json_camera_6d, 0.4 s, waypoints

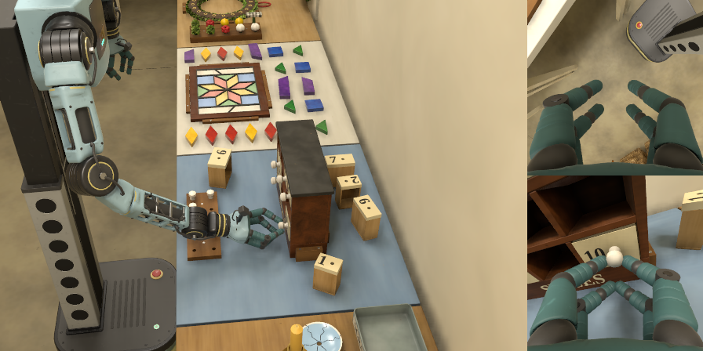R 33 144 1633, 95 11 29, 9 82 -57, 15, tips 19 -16 131, 19 15 131, -19 6 128, -19 -6 128. L -494 -355 2116, 8 81 59, -62 50 -60, 30, tips 19 23 131, 19 -23 131, -19 -23 131, -19 23 131. Base. Camera 1215, 0 -77 -64
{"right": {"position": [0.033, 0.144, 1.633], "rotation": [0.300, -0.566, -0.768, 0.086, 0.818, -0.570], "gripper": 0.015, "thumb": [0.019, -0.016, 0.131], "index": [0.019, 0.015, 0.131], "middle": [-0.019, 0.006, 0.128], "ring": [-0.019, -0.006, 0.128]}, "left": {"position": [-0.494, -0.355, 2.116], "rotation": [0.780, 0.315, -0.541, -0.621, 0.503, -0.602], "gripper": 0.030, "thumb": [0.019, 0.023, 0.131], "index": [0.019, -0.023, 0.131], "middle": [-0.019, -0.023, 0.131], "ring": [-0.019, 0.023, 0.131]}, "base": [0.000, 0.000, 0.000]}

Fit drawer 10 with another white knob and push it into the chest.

{"right": {"position": [0.038, 0.144, 1.634], "rotation": [0.302, -0.566, -0.767, 0.085, 0.817, -0.570], "gripper": 0.031, "thumb": [0.019, -0.025, 0.131], "index": [0.019, 0.024, 0.131], "middle": [-0.019, 0.019, 0.130], "ring": [-0.019, -0.019, 0.130]}, "left": {"position": [-0.494, -0.355, 2.117], "rotation": [0.780, 0.315, -0.541, -0.621, 0.502, -0.602], "gripper": 0.031, "thumb": [0.019, 0.023, 0.131], "index": [0.019, -0.024, 0.131], "middle": [-0.019, -0.024, 0.131], "ring": [-0.019, 0.024, 0.131]}, "base": [0.000, 0.000, 0.000]}
